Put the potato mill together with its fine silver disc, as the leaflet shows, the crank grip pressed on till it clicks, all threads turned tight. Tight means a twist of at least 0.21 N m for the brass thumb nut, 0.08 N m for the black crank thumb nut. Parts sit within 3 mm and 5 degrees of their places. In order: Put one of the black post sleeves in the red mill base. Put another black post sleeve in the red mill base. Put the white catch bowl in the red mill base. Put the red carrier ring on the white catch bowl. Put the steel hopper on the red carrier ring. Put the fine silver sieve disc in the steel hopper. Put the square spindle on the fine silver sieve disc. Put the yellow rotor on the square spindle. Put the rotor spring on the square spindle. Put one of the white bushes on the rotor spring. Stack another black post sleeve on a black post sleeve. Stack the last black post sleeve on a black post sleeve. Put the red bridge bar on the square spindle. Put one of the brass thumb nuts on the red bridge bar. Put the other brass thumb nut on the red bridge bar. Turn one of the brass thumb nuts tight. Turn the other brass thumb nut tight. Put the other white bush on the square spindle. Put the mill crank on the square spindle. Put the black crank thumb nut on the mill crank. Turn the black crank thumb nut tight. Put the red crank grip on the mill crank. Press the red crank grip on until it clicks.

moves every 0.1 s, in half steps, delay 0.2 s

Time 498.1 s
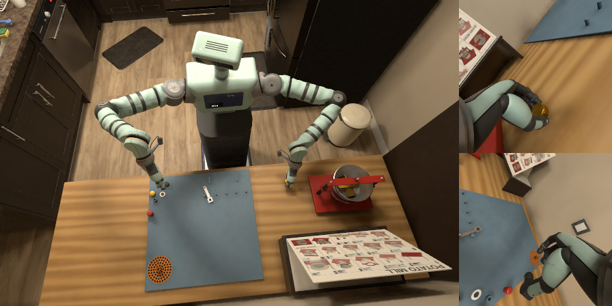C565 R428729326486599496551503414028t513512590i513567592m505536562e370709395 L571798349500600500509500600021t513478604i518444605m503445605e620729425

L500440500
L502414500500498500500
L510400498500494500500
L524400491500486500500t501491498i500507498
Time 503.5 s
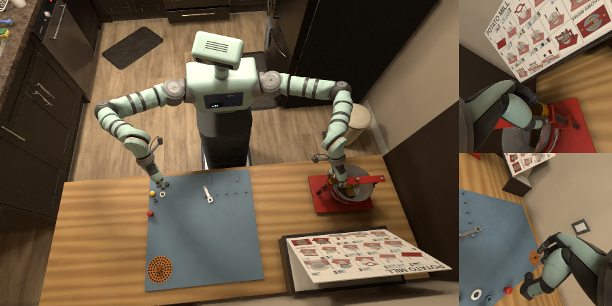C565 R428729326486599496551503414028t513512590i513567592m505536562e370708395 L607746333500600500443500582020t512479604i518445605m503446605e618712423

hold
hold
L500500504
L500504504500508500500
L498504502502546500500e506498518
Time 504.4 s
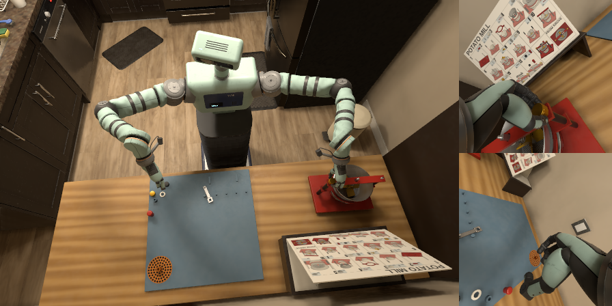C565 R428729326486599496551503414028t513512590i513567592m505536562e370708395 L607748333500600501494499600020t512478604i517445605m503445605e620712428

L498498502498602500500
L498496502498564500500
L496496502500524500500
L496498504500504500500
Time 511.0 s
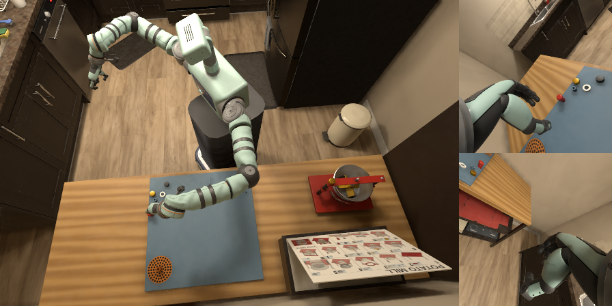C565 R342729450490599510449503414028t513512590i513567592m505536562e375708533 L427748303500600500600500499040t512487605i518435605m504434605e516717327

L450568561500472502500
L450568561500472500500
L452568561500472500500
L452568561500472500500
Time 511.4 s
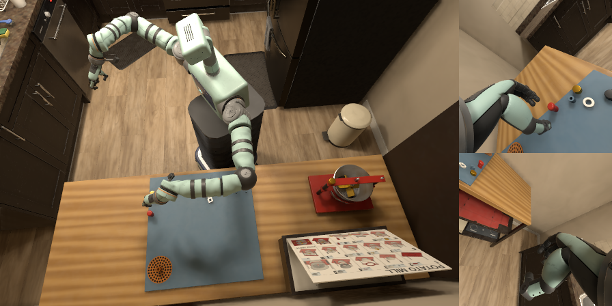C565 R342729450490599510449503414028t513512590i513567592m505536562e375708533 L414766318500600500597500523040t512487605i518435605m504434605e510722326

L452568559500472500500
L455566555500472502500
L469554541500480502500
L483540524500490500500
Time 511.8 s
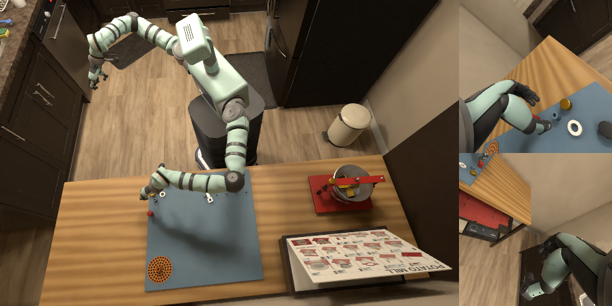C565 R342729450490599510449503414028t513512590i513567592m505536562e375708533 L404780329501600500591499540040t512487605i518435605m504434605e497731327

L494520510500496500500
hold
hold
hold
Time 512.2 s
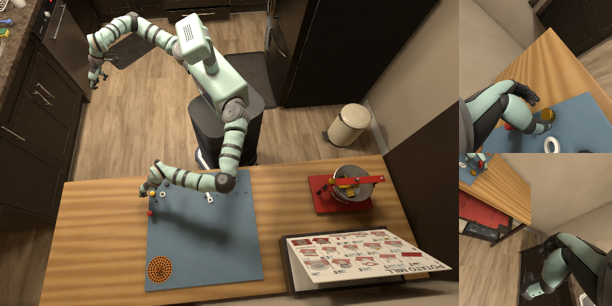C565 R342729450490599510449503414028t513512590i513567592m505536562e375708534 L400788333500600500588499547040t512487605i518435605m504434605e493734328

hold
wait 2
L502498498
hold
hold
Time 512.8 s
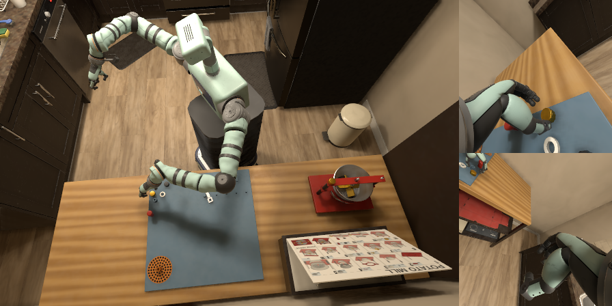C565 R342729450490599510449503414028t513512590i513567592m505536562e375708534 L400788333500600500588500547040t512487605i518435605m504434605e493734328

hold
L502512500
L502528498498498500500
L502532498
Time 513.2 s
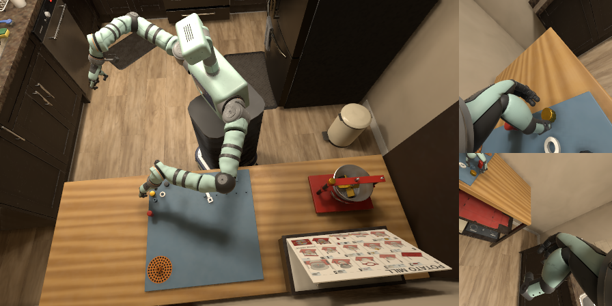C565 R342729450490599510449503414028t513512590i513567592m505536562e375708534 L400789333500600500588499547040t512487605i518435605m504434605e493735328

L502528502500500502500
L502516502
hold
hold
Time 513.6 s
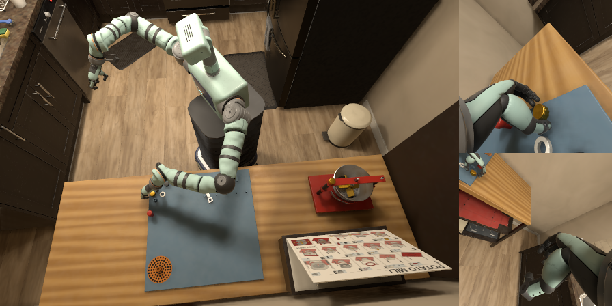C565 R342729450490599510449503414028t513512590i513567592m505536562e375708534 L400796333500600500588500547040t512487605i518435605m504434605e493739328

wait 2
Lt500494500i500505500m500505500
hold
Li500505500m500505500
Lt500495500i500506500m500505500
Lt500495500i500506500m500505500
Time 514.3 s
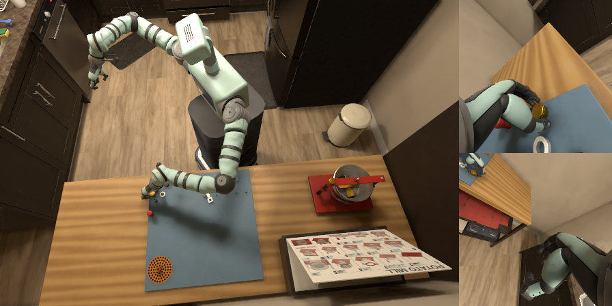C565 R342729450490599510449503414028t513512590i513567592m505536562e375708534 L400796333500600500588500547031t512483605i518439605m504438605e493739328

Li500506500m500505500
Lt500500499i500506500m500505500
Li500501500m500505500
Lt500495499i500503499m500500499
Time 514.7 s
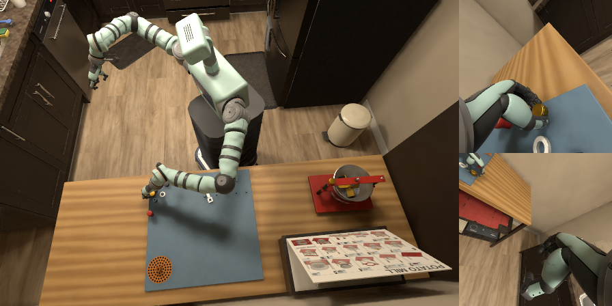C565 R342729450490599510449503414028t513512590i513567592m505536562e375708534 L400796333500600500588500547023t513479605i518444606m504444605e493739328

Lt501489498i500504498m500500499
Lt501487498i500506498
Lm500502499
L502486500m500503499
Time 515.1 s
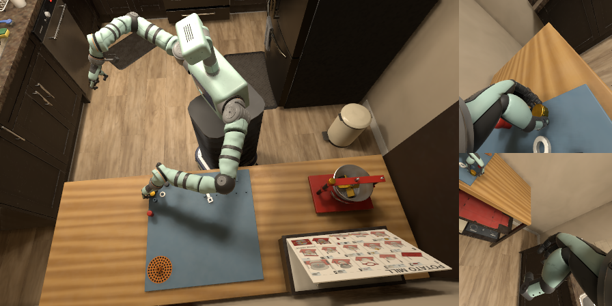C565 R342729450490599510449503414028t513512590i513567592m505536562e375708534 L400796333500600500588500547021t513478604i518445605m504444605e493739328

L502466500i499507498m500504499
L500448498500492500500
L496436492500478500500
L492428488500468500500t501489497e476462501
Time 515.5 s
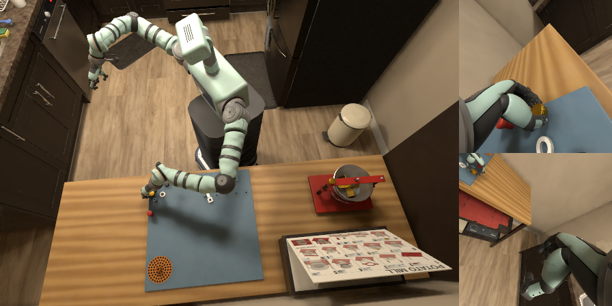C565 R342729450490599510449503414028t513512590i513567592m505536562e375708534 L400791332500600500588500548020t513478604i518445605m504444605e493736328

L490428488500464500500e472460503
L490432486500464500500
L490432486500464498500
L490430486498464498500
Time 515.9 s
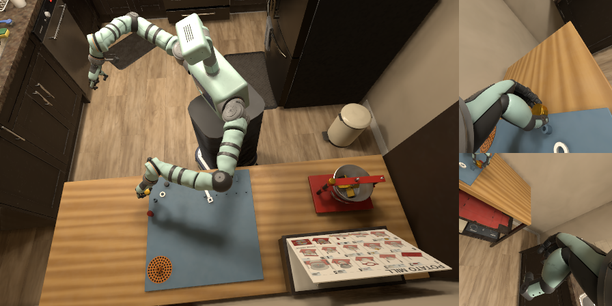C565 R342729450490599510449503414028t513512590i513567592m505536562e375708533 L398777330499600500573500568020t513477604i518445605m504444605e488727328

L490432488498464500500
L490432488500464500500
L490432486500464500500
L490432486498464500500
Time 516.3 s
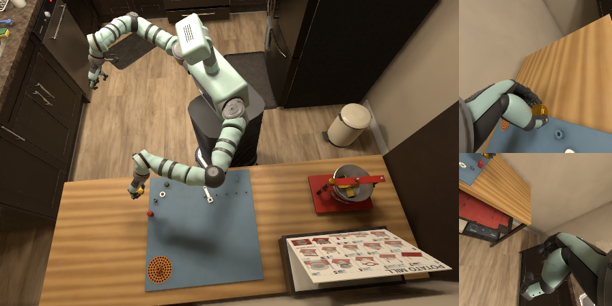C565 R342729450490599510449503414028t513512590i513567592m505536562e375708534 L395762326500600500552500585020t513477604i518445605m504444605e481719331

L492432486498464500500
L492432486500464500500
L490432488500466500500
L492438488498468500500
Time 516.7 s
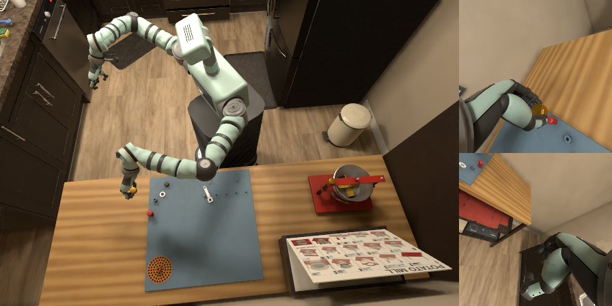C565 R341729450490599510449503414028t513512590i513567592m505536562e375708534 L393748323500600500526500596020t513477604i518445605m504444605e473710336

L494448490498472500500
L498464494500482502500
L502482498
hold
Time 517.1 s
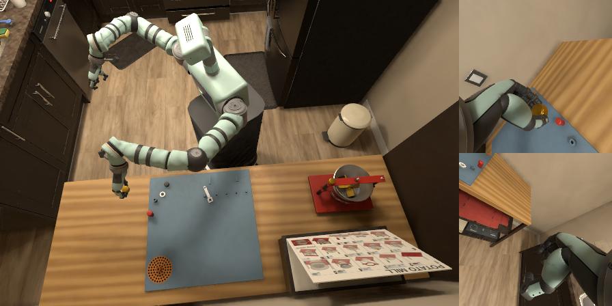C565 R341730450490599510449503414028t513512590i513567592m505536562e375708534 L391735320500600500503500600020t513477604i518445605m504444605e466704341

L504498500498500500500
hold
hold
hold
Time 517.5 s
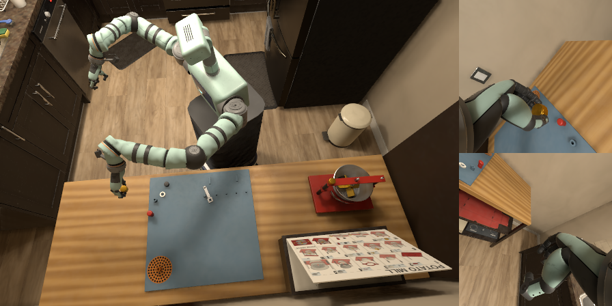C565 R341729450490599510449503414028t513512590i513567592m505536562e375708534 L391735320500600500502500600020t513477604i518445605m504444605e466703341

Lt500490497m500504498
hold
hold
Rt500500501i500500501m500500501
Rt501497507i500505508m499501510
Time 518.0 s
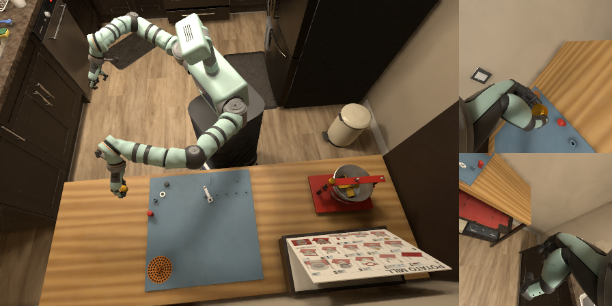C565 R341729450490599510449503414028t513512590i513567592m505536562e375708534 L391735320500600500502500600020t512478604i518445605m503444605e466703341

Rt502490512i502514513m499508527
Rt500482512i503518511m498532540
Rt501482507i505513505m499550532
Rt499489501i502507500m499540516
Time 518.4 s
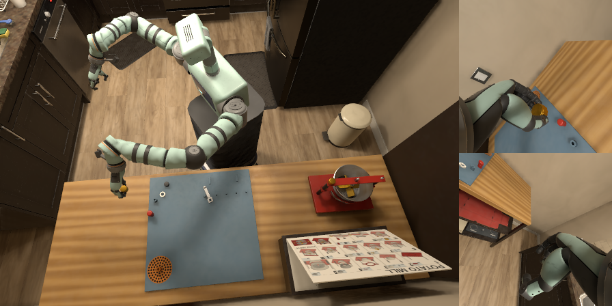C565 R341729450490599510449503414048t514502602i514582604m504544590e375708534 L391735320500600500502500600020t512478604i518445605m503444605e466703341

Rt499494499i502503499m500526502
Rm500511499
hold
hold
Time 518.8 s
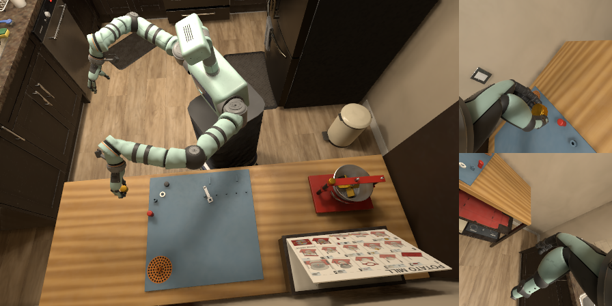C565 R341729450490599510449503414081t513490603i517588605m504585606e375708534 L391735320500600500503500600020t512478604i518445605m503444605e466703341

hold
B500500501
B500502506
B499504514
L506498498502500500500 B499505521
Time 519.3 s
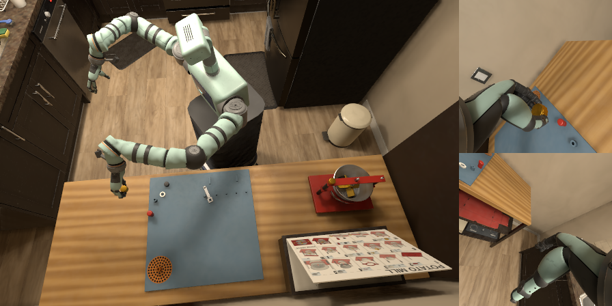C565 R342730449490599510449503414081t513489603i517587605m504589605e375708532 L392735320500600499502501600020t512478604i518445605m503444605e467703341

B499507528
B498509535
B498511541
B498513547
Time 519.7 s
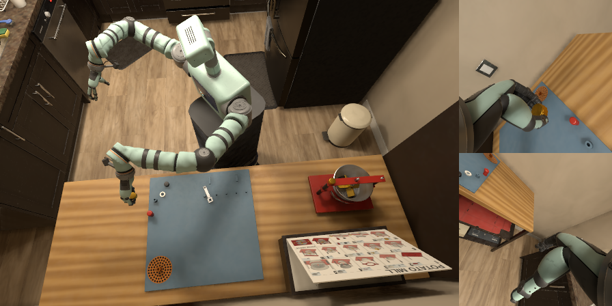C565 R346730432489599509458503409081t513489603i517587605m504589605e371708520 L409735308500600500492500600020t512478604i518445605m503444605e480703337

B497514553
B497515558
B497517563
B496518568
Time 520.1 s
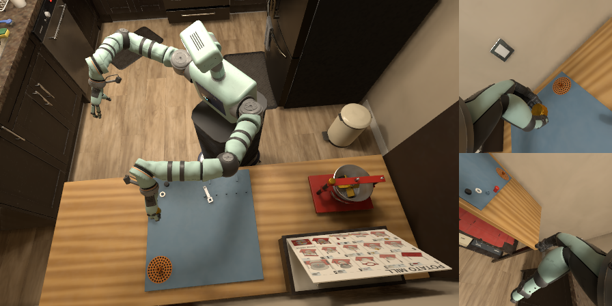C565 R358730404488599507474503403081t513489603i517587605m504589605e368708497 L441735293500600500475500597020t512478604i518445605m503444605e504703334

B495519572
B496519575
B496520577
B495521580
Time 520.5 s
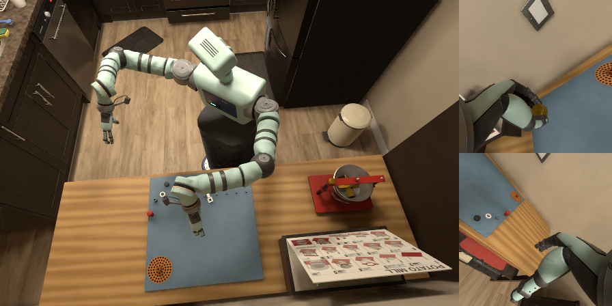C565 R377729375486599504493503400081t513489603i517587605m504589605e369708464 L480735282500600500457500590020t512478604i518445605m503444605e538703335

B495521581
B495521582
B495522582
B495522583
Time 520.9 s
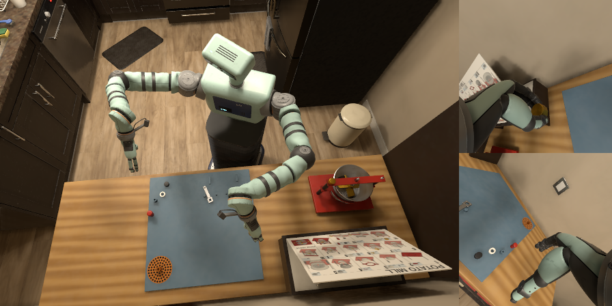C565 R409730344486599501518503402081t513489603i517587605m504589605e379708429 L532735279500600500436500577020t512478604i518445605m503444605e575703345

B495521582
B495521579
B496520576
B496519574
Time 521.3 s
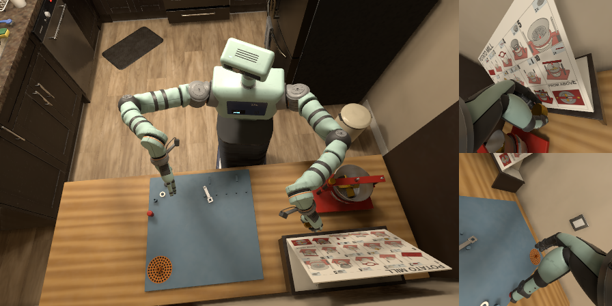C565 R454729320486599497545503411081t513489603i517587605m504589605e398708397 L589735292500600500417500556020t512478604i518445605m503444605e609703364

B496518571
B496518567
B496516562
B497515557
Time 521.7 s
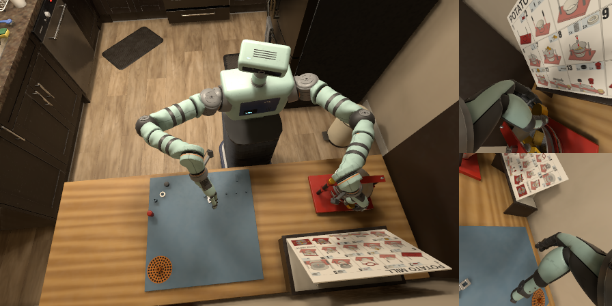C565 R487730311487599494561503421081t513489603i517587605m504589605e421708373 L625735309500600500408500539020t512478604i518445605m503444605e633703387

B497514552
B498512546
B498510539
B498509533
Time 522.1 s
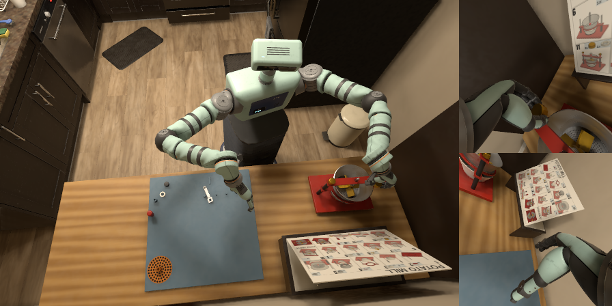C565 R516729309488599492573503432081t513489603i517587605m504589605e441708359 L653735329500600500403500524020t512478604i518445605m503444605e648703407

B499507526
B499505520
B499503512
B500501505
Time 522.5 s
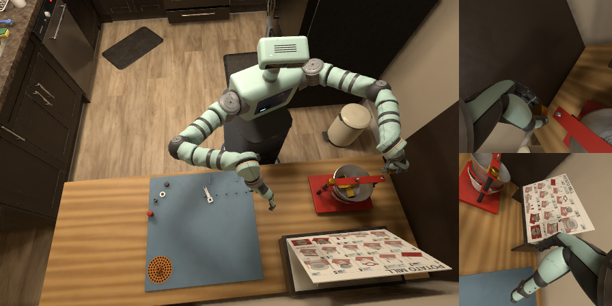C565 R531729309489599491579503438081t513489603i517587605m504589605e452708353 L666735342500600500401500515020t512478604i518445605m503444605e654703419

hold
hold
hold
hold
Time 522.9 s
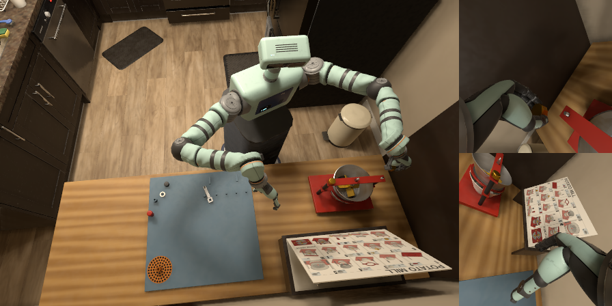C565 R532730309489599491579503439081t513489603i517587605m504589605e453708352 L666735343500600500401500514020t512478604i518445605m503444605e655703420

hold
R520498511500490500500t500505501i500496500m500494500 L492496490500502500500
R542500517502480500500t500511501i500490500m500489500 L485500476500504500500
R560504520504472498500t500513501i500490500m500488500 L485516474500506500500
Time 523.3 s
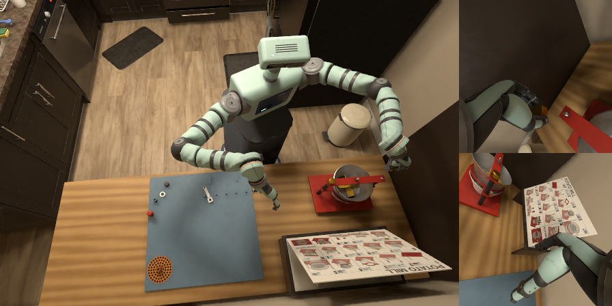C565 R534729310489599491581503441081t513490603i517585605m504588605e454709352 L666735342500600500401500515020t512478604i518445605m503444605e654704419

R571506524504466498500t500513500m500488500 L489530480
R575504528504464498500t500512500i500493499m500488500 L494532490
R577502530504462498500t500512500i500490500m500488500 L498526500
R577502530504462498500t500506500i500491500m500495500 L500514506
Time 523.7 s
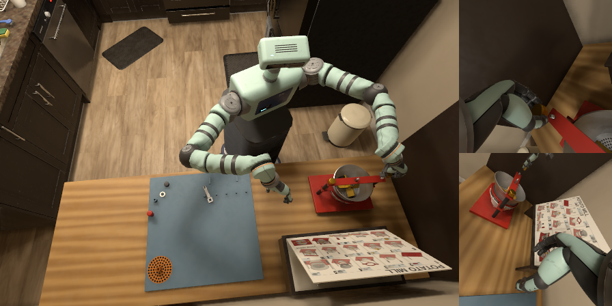C565 R551731315493599492594504466052t513507604i517572605m504571605e464712345 L663742336500600501402500518020t512478604i518445605m503444605e651707415

R575504528504464498500t500505500i500495500m500496500
R575506528504464498500t500501500i500499500m500499500
R575504528504464498500t500506500i500497500m500497500
R575504526504464498500t500499500i500499500m499500500
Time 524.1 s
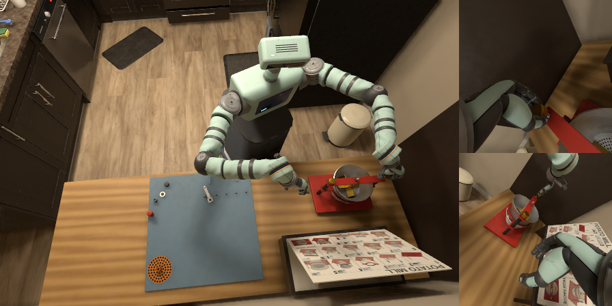C565 R566733320495600494599504491040t513513604i517566606m504566605e479715339 L663743337500600500402500518020t512478604i518445605m503444605e652708415

R575506526504462498500t500504500i500496500m500498500
R575504528504462498500t500499500i501500500m500499500
R573504528502464498500m501500500
R573504528502464496500i500502500m500501500
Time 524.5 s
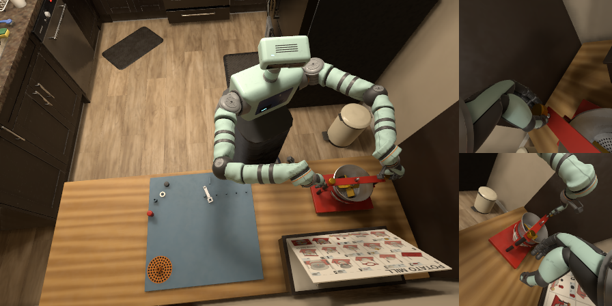C565 R583734325497600496598504520036t513515605i517563606m503564605e497718337 L663743337500600500402500518020t512478604i518445605m503444605e652708415

R575504528504464496500
R573506526504464498500
R569508524502466498500
R548518519502476498500
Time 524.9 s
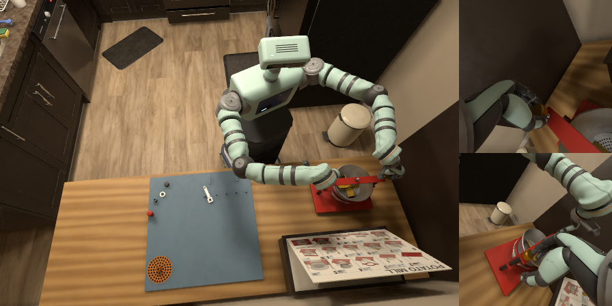C565 R600736331499600499589501546038t513514605i518565606m503565605e517719340 L663743337500600500402500518020t512478604i518445605m503444605e652708415

R524526513500488498500
R508518506500496498500
hold
hold
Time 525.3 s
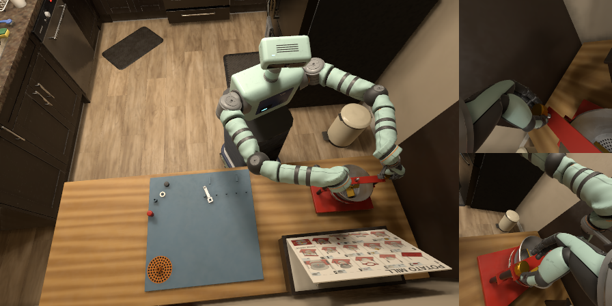C565 R608741334500600500582500557038t513514605i517565606m503565605e526721343 L664743337500600500402500518020t512478604i518445605m503444605e652708415

hold
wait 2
R496498502
R494496500 Lt499490498i499508498
hold
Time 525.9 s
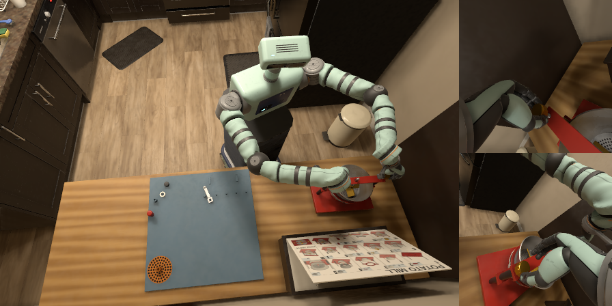C565 R608741333500600500582500557038t513514605i517565606m503565605e526721343 L664743337500600500402500518020t512478604i518445605m503444605e652708415

hold
hold
R498506504t500503500i500498500m500499500 L498504502
R498516504t500507499i500495499m500498500 L498510502498500500500t502489498m501504499
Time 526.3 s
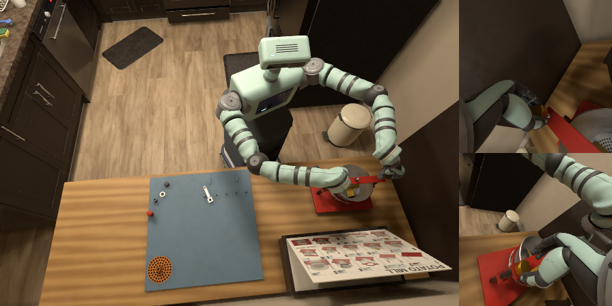C565 R607741333500600500582500557038t513514605i517565606m503565605e526721343 L663743337500600500402500518020t511478604i517446605m503444605e652708415

R498520502t500502500i500498500m500499500 L496506502
R498520502t500499500i500501500m500499500
R498518502i500502500
R496516502
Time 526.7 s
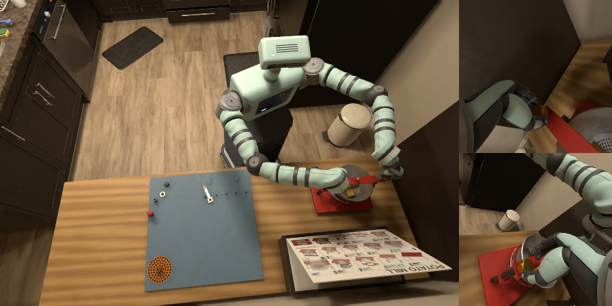C565 R607745333500600500582500557032t513518604i517562605m503564605e525724343 L663745336500600500402500518020t511478605i517446605m504445605e652709415

R496508502
hold
hold
hold
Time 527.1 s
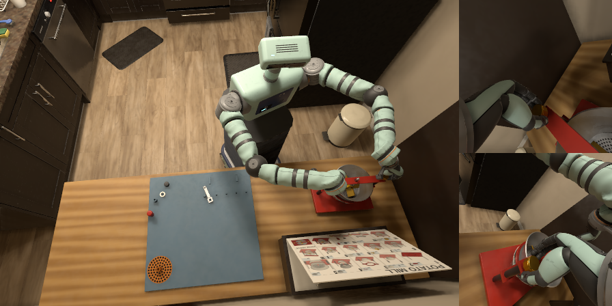C565 R607748333500600500582500557035t513516604i517563605m503563605e524726342 L663745336500600500402500518020t511478605i517446605m504445605e652709415

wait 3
Lt502489497i500507498
hold
hold
L498498502
L498500502
